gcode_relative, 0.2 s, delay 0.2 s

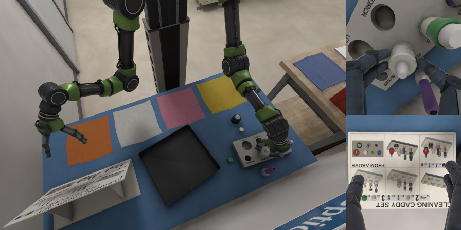R 389 -656 1057, 55 0 -83, -8 100 -5, 126, tips 0 -75 146, 12 74 147, -12 74 147. L 717 210 890, 0 -1 -100, 86 50 0, 41, tips 0 30 146, 12 -28 147, -12 -29 147. Base. Camera 765 -294 1738, -44 15 -88, 37 93 -3

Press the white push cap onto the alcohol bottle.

T2 G91 G1 X0.0 Y0.0 Z0.0 A0.0 B0.0 C0.0 S50.4
